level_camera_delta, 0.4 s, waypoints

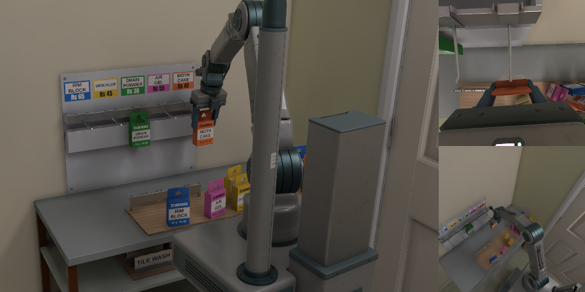R -32 579 1790, -14 97 21, 84 0 55, 62. Base. Camera 818, 1 34 94, 100 -3 0

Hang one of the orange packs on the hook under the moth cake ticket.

R480508532500507500498 B500500500
